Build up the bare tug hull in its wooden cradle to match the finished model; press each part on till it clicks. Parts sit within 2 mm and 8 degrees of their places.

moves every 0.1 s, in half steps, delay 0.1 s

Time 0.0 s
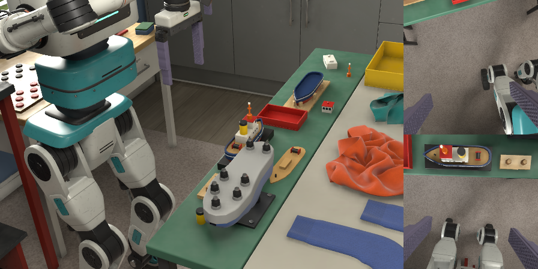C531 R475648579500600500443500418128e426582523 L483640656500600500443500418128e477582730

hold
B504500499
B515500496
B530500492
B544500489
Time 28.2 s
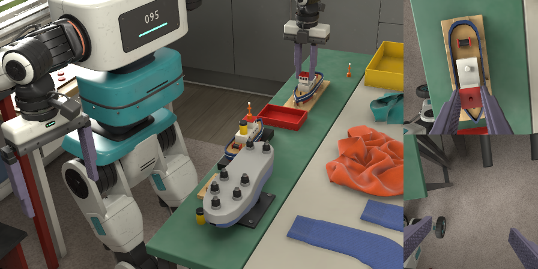C531 R422648454500600500429500429128e357608480 L566689643500600501588500452032e521610702

L500514500
L500518500
L501520502
L501524502
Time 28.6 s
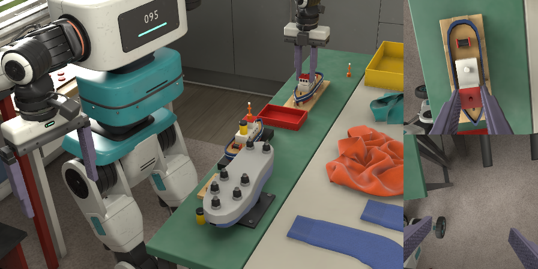C531 R422648454501600500429500429128e357608480 L566690643500600500588500452032e521610702

L500524500
hold
L501518502
L501512502
L500506500
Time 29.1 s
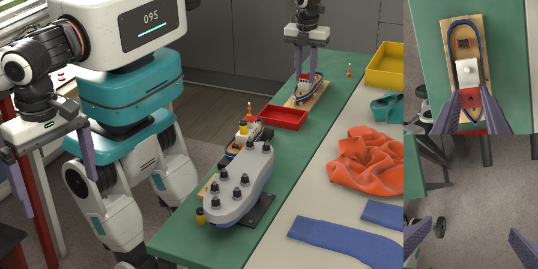C531 R422648454500600500429500429128e357608480 L566690643500600500588500452032e521610702

L500500500e497506505
hold
hold
L500500500
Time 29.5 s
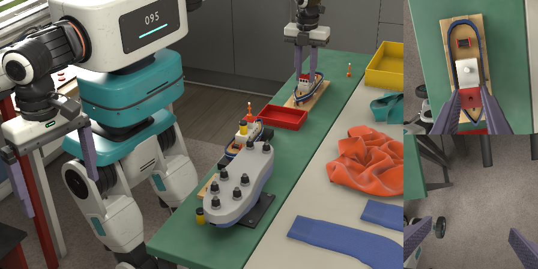C531 R422647454500600500429500429128e358608480 L566690643500600500588500452032e521611702

hold
L500500500500500500515
hold
hold
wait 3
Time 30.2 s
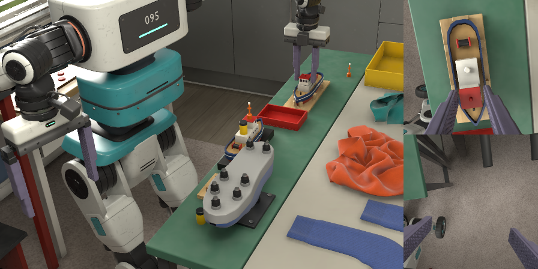C531 R422648454500600500429500429128e358608480 L566690643500600500588500452047e521610702

L500498500
L500490500
L500478500
L499446496
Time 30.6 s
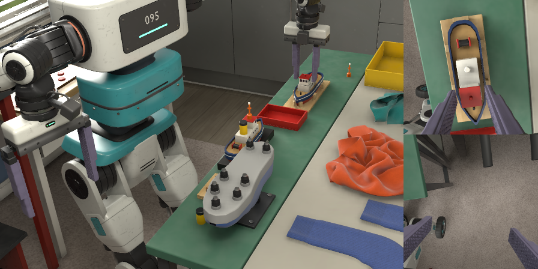C531 R422648454500600500429500429128e358608480 L566688643500600500588500452047e521610702

L494414487500498500500
L478408463498492501500
L462420436499486502500
L448450413497480503500
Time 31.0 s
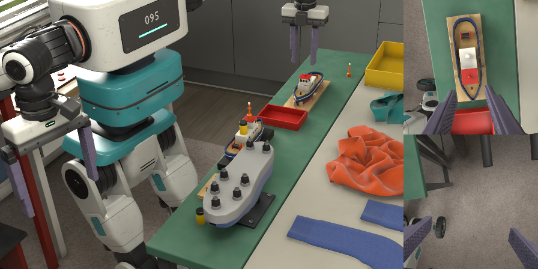C531 R422648454500600500429500429128e358608480 L561669635500600499591500458047e523610700

L439480397497478503500
L438496391497478503500
Re500498500 L438502391494476502500e564490436
L438502391494476502500
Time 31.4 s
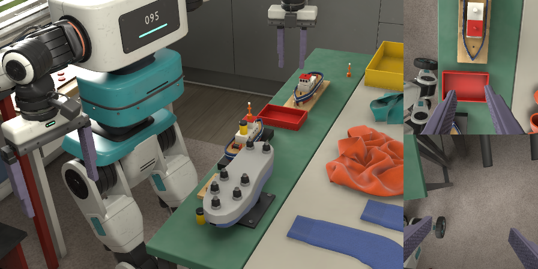C531 R422648454500600500429500429128e358608480 L548666612499600496597500475047e537609688

L438500391494476502500
L435504390494476502500
L437502390494476502500
L437500390492476500500
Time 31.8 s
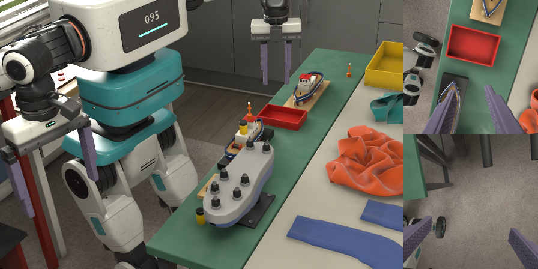C531 R422648454500600500429500429128e357608480 L534667588500600493600500493047e551607666

L440500391494476500500e536488378
L440500391494476500500e524486372
L438502391494476500500e511488371
L440502391494476500500e499490373
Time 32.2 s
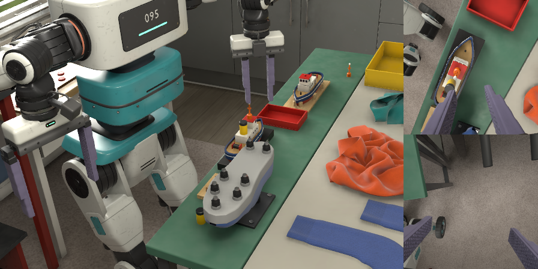C531 R422648454500600500429500429128e357608480 L520667565502599490599499511047e556604636

L440500391494476500500e487490374
L440502391494476500500e472490375
L440502391493476498500e464494383
L440500391493476498500
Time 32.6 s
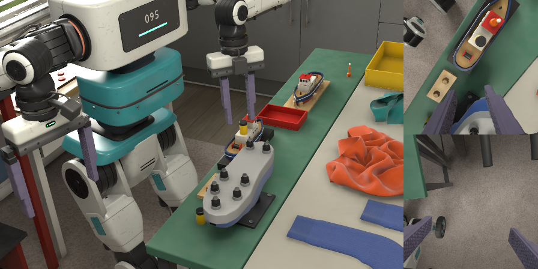C531 R422648454500600500429500429128e357608480 L506667541505599487596499529047e550602608

L440500393493476498500
L442500392493478498500
L441502390493478498500
L445516394493476498500
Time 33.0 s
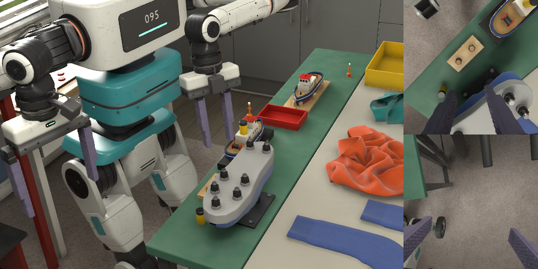C531 R422648454500600500429500429128e357608480 L492667517509599485589499546047e535602584

L449534401493478498500
L462568424495484497500
L477596451495490497500
L490602476
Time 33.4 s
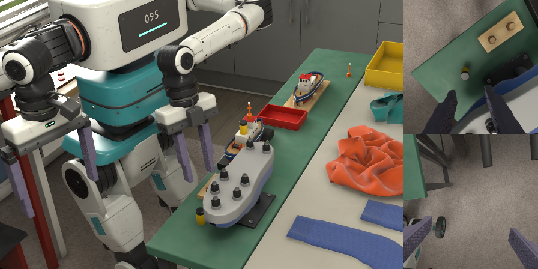C531 R422648454500600500429500429128e357608480 L482681500512598485582499557047e519609571

L501590491
L506560498
L502530501498500501500
hold
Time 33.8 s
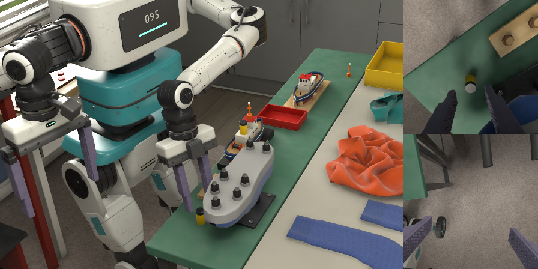C531 R422648454500600500429500429128e357608480 L482695499512598483582500557047e518616571

L502502499
hold
hold
L500510500500500500488
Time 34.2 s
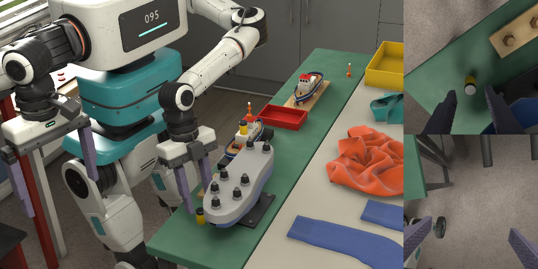C531 R422648454500600500429500429128e357608480 L483695499512598483582500557047e518616571

L500522500
L500528500
L498530501
L498522501
